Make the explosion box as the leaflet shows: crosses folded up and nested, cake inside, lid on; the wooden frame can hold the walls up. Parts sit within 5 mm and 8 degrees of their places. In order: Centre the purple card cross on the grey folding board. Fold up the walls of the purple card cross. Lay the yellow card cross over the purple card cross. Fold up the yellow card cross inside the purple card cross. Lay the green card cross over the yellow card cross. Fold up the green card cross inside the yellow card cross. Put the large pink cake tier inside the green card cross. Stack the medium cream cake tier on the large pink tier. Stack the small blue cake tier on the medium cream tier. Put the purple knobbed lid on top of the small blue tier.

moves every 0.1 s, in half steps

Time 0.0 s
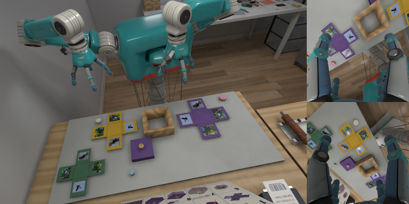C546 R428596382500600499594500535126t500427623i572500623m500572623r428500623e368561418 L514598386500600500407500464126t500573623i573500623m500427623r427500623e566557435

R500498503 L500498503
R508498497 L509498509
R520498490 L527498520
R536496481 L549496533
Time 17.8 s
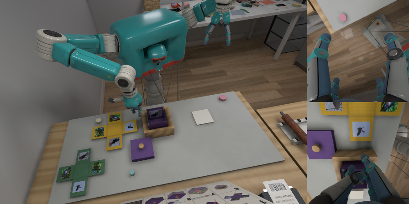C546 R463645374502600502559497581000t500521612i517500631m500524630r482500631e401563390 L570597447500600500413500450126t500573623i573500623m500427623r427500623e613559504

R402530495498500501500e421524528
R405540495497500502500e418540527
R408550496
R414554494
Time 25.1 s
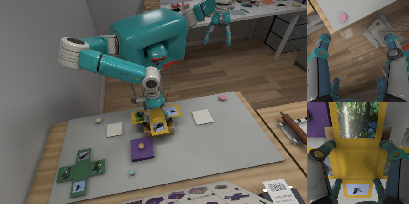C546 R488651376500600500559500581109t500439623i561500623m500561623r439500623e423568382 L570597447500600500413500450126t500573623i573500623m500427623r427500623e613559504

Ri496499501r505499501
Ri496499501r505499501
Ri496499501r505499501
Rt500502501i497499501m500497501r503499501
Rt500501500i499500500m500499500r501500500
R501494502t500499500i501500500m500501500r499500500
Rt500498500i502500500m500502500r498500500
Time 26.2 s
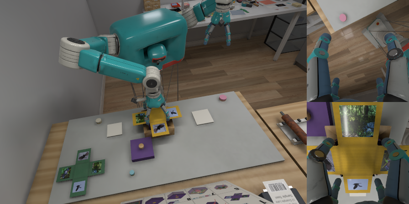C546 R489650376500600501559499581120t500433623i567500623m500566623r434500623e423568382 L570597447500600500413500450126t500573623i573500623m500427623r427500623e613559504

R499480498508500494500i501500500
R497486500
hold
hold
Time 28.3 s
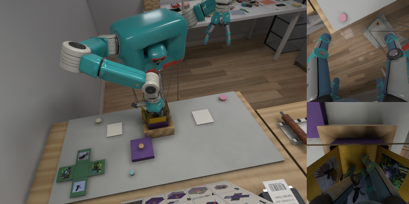C546 R489657375503600504559495581000t500518615i518500631m500525632r483500630e423571381 L570597447500600500413500450126t500573623i573500623m500427623r427500623e613559504

R498542501
R500546503
R500548503
R500544500m500496499r499500500
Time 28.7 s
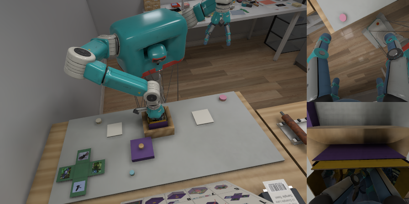C546 R489667376503600504559495581000t500518615i518500631m500525632r483500630e425576379 L570597447500600500413500450126t500573623i573500623m500427623r427500623e613559504

R500532500t500503497
R498520501
Rm500498499
Rr501500500
R498502501m500498499r501500500
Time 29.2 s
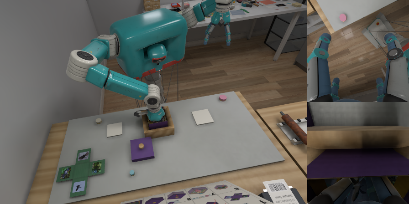C546 R489671375503600504559495581000t500519614i518500631m500525631r482500630e426579378 L570597448500600500413500450126t500573623i573500623m500427623r427500623e613559504

Rt500503497m500497500
R498498501m500496500r500500501
R497478502t500503497
R498452501m500496499
R498420501t500504497m500497499e481456514
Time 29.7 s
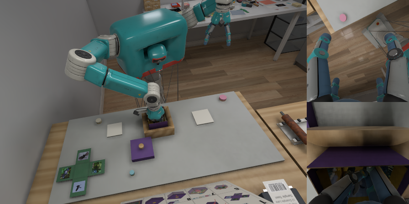C546 R489667375503600504559495581000t500519614i518500631m500525632r482500631e425577379 L570597447500600500413500450126t500573623i573500623m500427623r427500623e613559504

R498400501e479450518
R494402499m500497499e474456519
R484422492t500502498e472468516
R457450472m500496499e455484513
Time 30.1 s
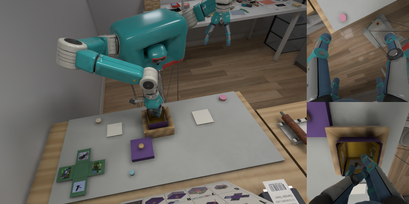C546 R488649375503600504559495581000t500520613i518500631m500525631r482500631e419567383 L570597448500600500413500450126t500573623i573500623m500427623r427500623e613559504

R430476452e437500512
R413496442498500501500t500503497m500496500e429510512
R409508440e432516512
R409514440e438518513
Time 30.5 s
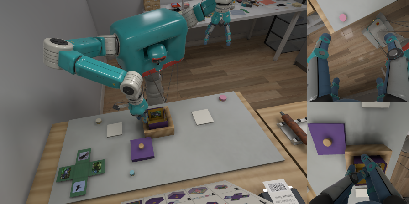C546 R470646363502600504559496581000t500520613i518500631m500525631r482500631e405569386 L570597447500600500413500450126t500573623i573500623m500427623r427500623e613559504

R409516440498500501500m500496499e443518514
R411518439m500497499e451518514
R409520440497500500500e459518512
R409522440
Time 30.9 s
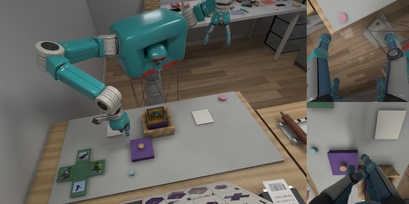C546 R450650350502600503559496581000t500520613i518500631m500525631r482500631e394573389 L570597447500600500413500450126t500573623i573500623m500427623r427500623e613559504

R412522441497500502500m500496499
R412524441497500502500
R412524441
R412524441e492520499
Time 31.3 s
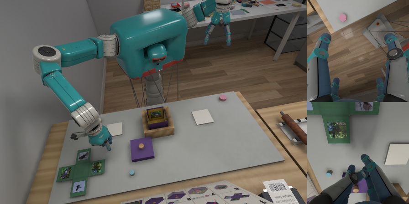C546 R430656337501600502559498581000t500520613i518500631m500524631r482500631e388578390 L570597447500600500413500450126t500573623i573500623m500427623r427500623e613559504

R412522441497500500500e498520494
R412522441496500501500e501524492
R414522444e508528487
R430518455
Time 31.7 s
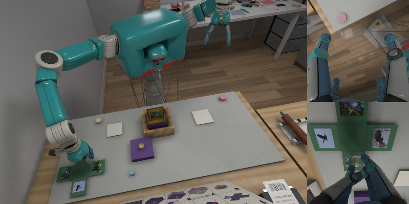C546 R410661324501600501559499581000t500520613i518500631m500524631r482500631e389583388 L570597447500600500413500450126t500573623i573500623m500427623r427500623e613559504

R452512468498500501500
R475504483
R492500496
hold
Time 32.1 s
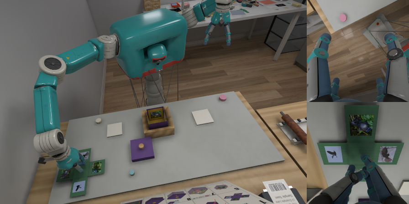C546 R404663319500600500559500581000t500520613i518500631m500524631r482500631e390586386 L570597447500600500413500450126t500573623i573500623m500427623r427500623e613559504

hold
Rt500503497m500496500r499500500
Rt500491506i508500501m500504501r491500501
Rt500465517i527500501m500522500r473500501
Rt500438518i544500496m500539495r456500496
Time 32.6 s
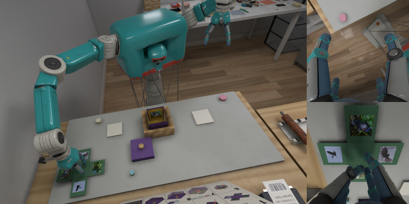C546 R404663319500600500559500581019t500501624i531500632m500534632r469500632e390586386 L570597447500600500413500450126t500573623i573500623m500427623r427500623e613559504

Rt500419505i547500492m500544491r454500492
Ri535500491m500533491r465500491
Rt500466493
Rt500486495m500508497
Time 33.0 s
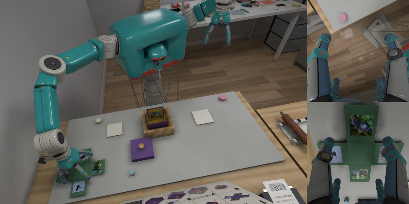C546 R404663319500600500559500581126t500431625i571500624m500571623r430500624e390586386 L570597447500600500413500450126t500573623i573500623m500427623r427500623e613559504

hold
R498500501t500501498i497500499m500496500r503500499
R495516506t500511499i488500500m500488500r511500500
R493534510t500505501i495500502m500495502r505500502
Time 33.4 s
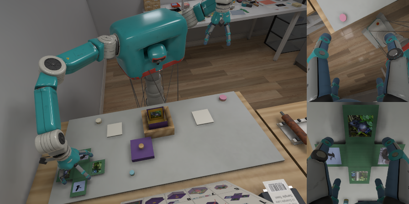C546 R403666320500600500559500581117t500435624i565500624m500565624r435500624e390587386 L570597447500600500413500450126t500573623i573500623m500427623r427500623e613559504

R494544509t500501500i499500500m500499500r501500500
R496540505t500501499i497500499m500497499r503500499
R498522501t500502499i498500499m500498499r501500499
Rt500503499i497500499m500497499r502500499
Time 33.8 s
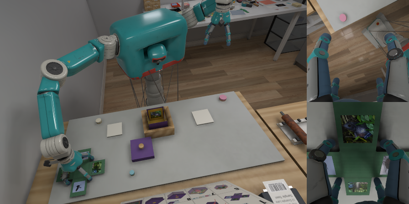C546 R402673321500600500559500581114t500436623i563500623m500563623r436500624e390591386 L570597447500600500413500450126t500573623i573500623m500427623r427500623e613559504

R501498502t500502500
Rt500502501i495500501m500495501r504500501
Rt500502501i495500501r505500501
Rt500502501m500495501
Rt500502500
Rt500502500i496500501r502500500
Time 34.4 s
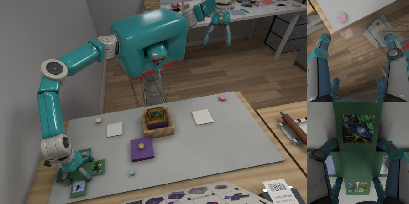C546 R403673321500600500559500581105t500439624i561500624m500558624r441500624e390590386 L570597448500600500413500450126t500573623i573500623m500427623r427500623e613559504

Rt500502500r502500500
Rt500502500i495500501m500498500r502500500
Rt500502500i495500500r502500500
Rt500502500i494500500m500498500r502500500
Rt500502500m500498500r502500500
Rt500502500i495500500m500498500r502500500
Rt500502500m500498500r503500500
Rt500502500i495500501m500498500
Rt500502500m500497500r503500500
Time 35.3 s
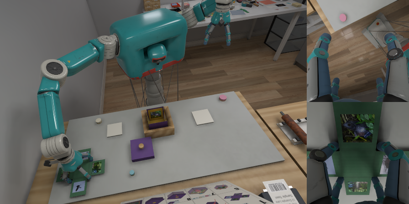C546 R403673321500600500559500581097t500444624i556500623m500554624r446500624e390590386 L570597448500600500413500450126t500573623i573500623m500427623r427500623e613559504

Rt500502500i495500501
Rt500502500i495500500r502500500
Rt500502500i494500500m500498500r503500500
Rm500497500
Rt500502500
Ri495500500
hold
Rr503500500
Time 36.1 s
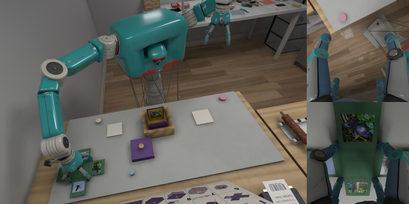C546 R403673321500600500559500581093t500446624i554500623m500553624r447500624e390590386 L570597448500600500413500450126t500573623i573500623m500427623r427500623e613559504

hold
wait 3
R502478503
R509456509
R533444525e487458517
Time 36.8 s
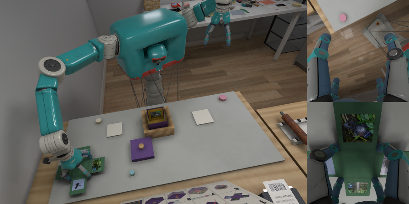C546 R404667322500600500559500581093t500446624i553500623m500552624r447500624e389588387 L570597447500600500413500450126t500573623i573500623m500427623r427500623e613559504

R559446544e487452519
R579452557
R585462559
R586468561
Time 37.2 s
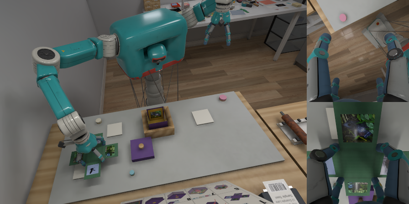C546 R420659332500600499559500581093t500446624i553500623m500552624r447500624e386579391 L570597448500600500413500450126t500573623i573500623m500427623r427500623e613559504

R586468561
R588468562501500502500m499497500e518476497
R588468562m499497500e525474494
R589472561m499497500e530478490
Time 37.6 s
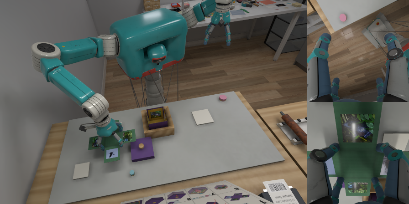C546 R442652347499600499559501581093t500446624i553500623m500552624r447500624e389574391 L570597448500600500413500450126t500573623i573500623m500427623r427500623e613559504

R588476562m499497500e535482487
R588480562m499498500e543484484
R589486561502500499500m499498500e551486482
R590492563m499498500e560486481
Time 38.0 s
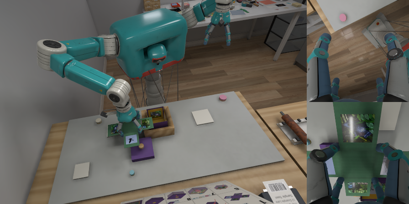C546 R462649360500600500559500581093t500446624i553500623m500552624r447500624e398571387 L570597448500600500413500450126t500573623i573500623m500427623r427500623e613559504

R590494563i498500500m499497500
R590494563m499497500
R585496559500500500500m499497500
R570496548m499498500e565490490
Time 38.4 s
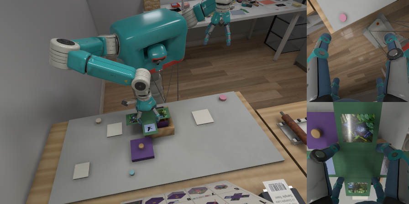C546 R481649372500600500559500581092t500446624i553500623m500552624r447500624e413568383 L570597447500600500413500450126t500573623i573500623m500427623r427500623e613559504

R549496536m499498500e549490496
R523498518m499498500
R506498505m499497500
Rm499497500
Rm499497500r503500500
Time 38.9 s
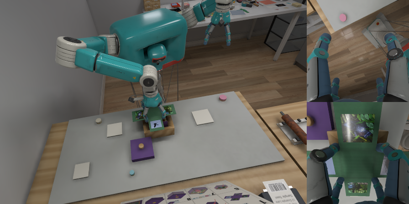C546 R486648375500600500559500581092t500446624i553500623m500552624r447500624e420567383 L570597447500600500413500450126t500573623i573500623m500427623r427500623e613559504

R500498503m499498500
R507504502m499498500
R512512503m499498500
R514516502m499497500
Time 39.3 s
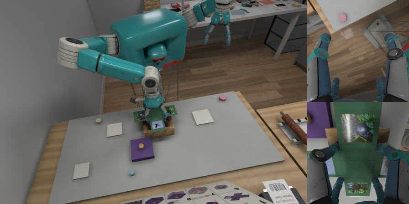C546 R488650376500600500559500581093t500446624i553500623m500552624r448500624e421568382 L570597447500600500413500450126t500573623i573500623m500427623r427500623e613559504

R510516503m499497500
R504510502m499497500
Rm499498500
Rm499498500
Rm498497500
Ri498500500m499498500
Rt500501500i499500500m500499500r501500500
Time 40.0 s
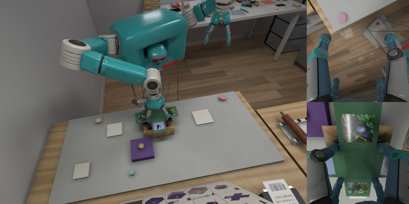C546 R489653376500600500559500581093t500446624i553500623m500552623r448500624e423569382 L570597447500600500413500450126t500573623i573500623m500427623r427500623e613559504

R500494500t500499500i501500500m500501500r499500500
Rt500497500i502500500m500502500r498500500
R498492501i502500500m500502500r498500500
R498486501502500499500i502500500
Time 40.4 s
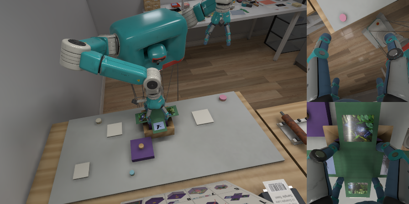C546 R489652376500600500559500581096t500444624i555500623m500554623r446500624e423569382 L570597447500600500413500450126t500573623i573500623m500427623r427500623e613559504

R498478501503500498500
R496474498505500496500m500502500
R498476497506500495500r499500500
R499484498505500496500
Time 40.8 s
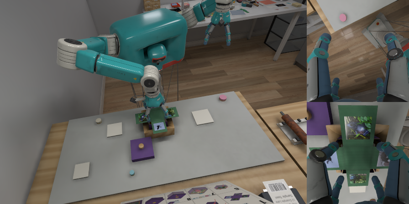C546 R489647375503600504559495581099t500443624i556500623m500555623r445500624e420568382 L570597447500600500413500450126t500573623i573500623m500427623r427500623e613559504

hold
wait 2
Rt500505501i499500501m500499501r501500500
Rt500523505i486500504m500491504r509500504
Rt500544504i476500507m500476507r526500506
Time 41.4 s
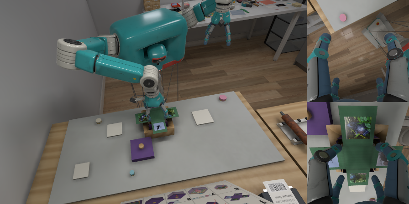C546 R489647375503600504559495581084t500455627i551500625m500553626r448500626e420568382 L570597447500600500413500450126t500573623i573500623m500427623r427500623e613559504

Rt500560494i469500507m500466506r529500507
Rt500560482i474500504m500470504r530500504
Rr520500501
Rt500522487i491500500
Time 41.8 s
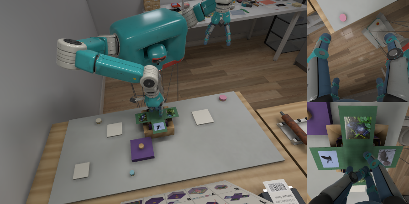C546 R489647375503600504559495581000t500518615i524500631m500524632r477500632e420568382 L570597447500600500413500450126t500573623i573500623m500427623r427500623e613559504

Rt500507495i494500500m500497500r507500499
Rt500503498i495500499m500495499
R498504501t500506495i495500499
R498518501m500493499
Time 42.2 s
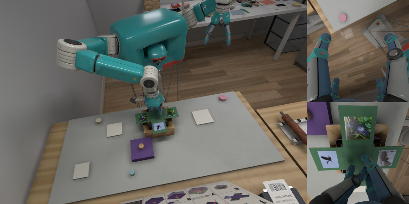C546 R489648375503600504559495581000t500519614i518500631m500525632r482500631e420569382 L570597448500600500413500450126t500573623i573500623m500427623r427500623e613559504

R500528503m500495499
R500532503t500505496m500496499e511512495
R500536503e511512495
R498538501t500504496m500497499r499500500e512516493
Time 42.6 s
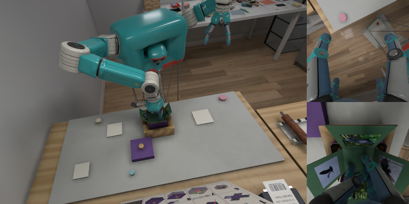C546 R489656375503600504559495581000t500520613i518500631m500526632r482500631e422571381 L570597448500600500413500450126t500573623i573500623m500427623r427500623e613559504

R498540501
R498544501
R498546501m500496499
R500546500
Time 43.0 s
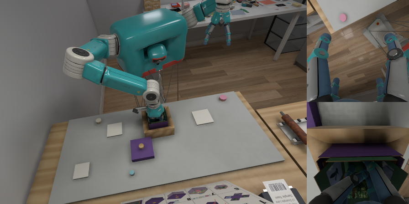C546 R489666375503600504559495581000t500520613i518500631m500525631r482500631e424576379 L570597447500600500413500450126t500573623i573500623m500427623r427500623e613559504

R500538500m500496499
R498526501m500496499r501500500
R500514503
hold
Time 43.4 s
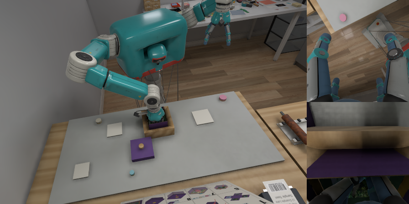C546 R489671375503600504559495581000t500521613i518500631m500525631r483500631e425580378 L570597448500600500413500450126t500573623i573500623m500427623r427500623e613559504

hold
Rr499500500
hold
R498490501
R498470501e496482505
R500438500e488464511
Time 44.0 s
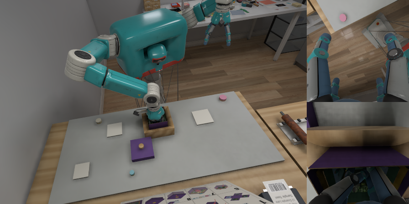C546 R489667375503600504559495581000t500521613i518500631m500525631r482500631e425578378 L570597447500600500413500450126t500573623i573500623m500427623r427500623e613559504

R500412503e481458514
R497402502m500497499r501500500e477456517
R494408499e477462517
R477422489e466468518
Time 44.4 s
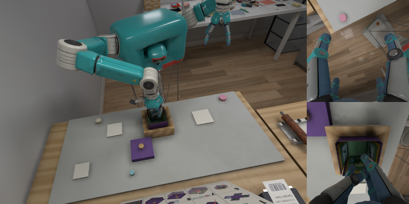C546 R488647375503600504559495581000t500521613i518500631m500524630r482500631e420569382 L570597448500600500413500450126t500573623i573500623m500427623r427500623e613559504

R448440473
R435456466
R443472470
R464486482
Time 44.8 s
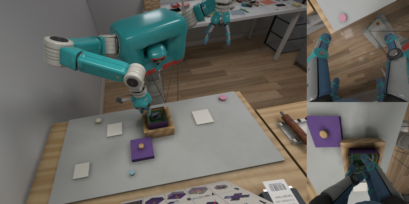C546 R476639368503600504559495581000t500521612i518500631m500524630r483500631e408567385 L570597447500600500413500450126t500573623i573500623m500427623r427500623e613559504

R485494493
hold
hold
hold
Rt500503496 B500500497
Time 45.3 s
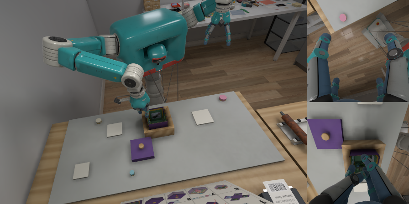C546 R475639368503600504559495581000t500521612i518500631m500524630r483500631e406567386 L570597447500600500413500450126t500573623i573500623m500427623r427500623e613559504

B500500487
Rt500504496 B499500471
Rt500503498 B498499456
R497498502 L496496501 B498498445
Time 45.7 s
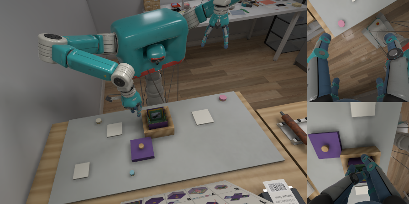C546 R463639370503600504566495575000t500521612i518500631m500525630r483500631e399567392 L566597441500600499409500459126t500573623i573500623m500427623r427500623e614559495

R497498500t500502498 B498496437
Rt500502498 B498495430
R498498501t500503497 B498493427
Rt500504496 B498490429
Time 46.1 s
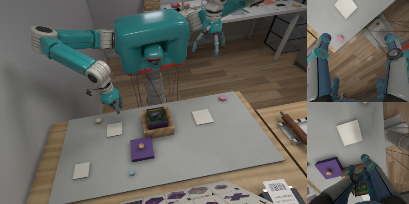C546 R439639378504600503580495560000t500521612i518500631m500525630r483500631e381567413 L554597426500600499402500478126t500573623i573500623m500427623r427500623e612559470

Rt500502498 B498488435
B497486443
B497483454
B498481466
